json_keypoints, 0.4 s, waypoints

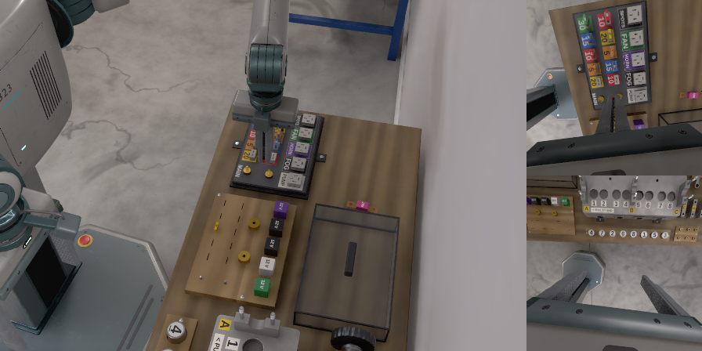R 382 -365 316, 0 0 -100, 0 -100 0, 128. L 518 197 58, -1 -1 -100, 99 11 -1, 4. Camera 798 -664 1085, -20 60 -77, 95 32 0
{"right": {"points": [381.8, -365.1, 436.2, 381.6, -290.9, 316.3, 381.6, -438.9, 316.1]}, "left": {"points": [518.5, 197.4, 178.1, 529.6, 197.9, 58.0, 506.1, 195.3, 58.1]}}

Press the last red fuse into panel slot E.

{"right": {"points": [381.8, -364.9, 436.2, 381.8, -290.9, 316.2, 381.7, -438.9, 316.2]}, "left": {"points": [526.0, 239.3, 159.0, 535.4, 240.4, 39.0, 515.5, 238.1, 39.1]}}
